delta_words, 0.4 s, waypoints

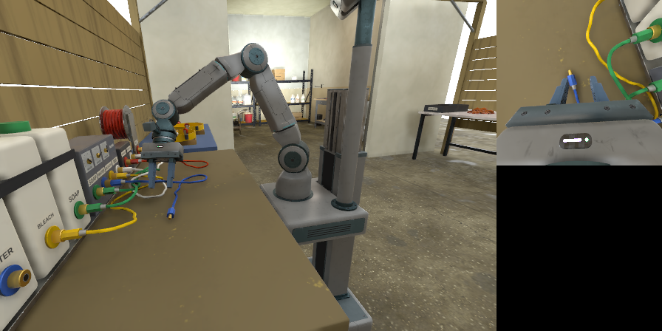R -263 251 607, -1 84 -53, -100 0 1, 42. Base. Camera 350, -1 32 95, 100 3 0

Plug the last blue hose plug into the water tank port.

R right 24 down 28 near 13 tipnear 1 ccw 15 B500500500
